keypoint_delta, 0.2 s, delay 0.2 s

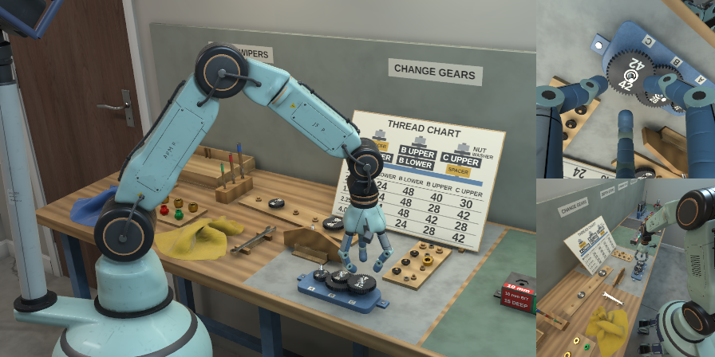R 163 773 1247, 0 100 0, -84 0 54, 42, tips 0 -29 147, 25 15 147, -25 14 147. Base. Camera 863, -3 40 91, 100 7 0

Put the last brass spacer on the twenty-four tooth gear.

R572490546468499520529499481t500518494i479487491m522487491 B500500500
